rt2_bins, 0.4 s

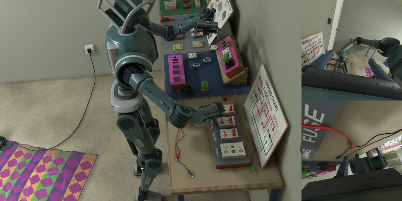R 330 -187 882, -54 44 -72, -63 -77 0, 21. L 431 59 1230, -15 -99 -7, -98 14 14, 110. Base. Camera 200 -1568 2320, -5 73 -68, 100 -2 -9

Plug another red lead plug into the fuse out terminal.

0 125 129 122 128 129 128 207 128 128 128 128 128 128 0 128 128 128
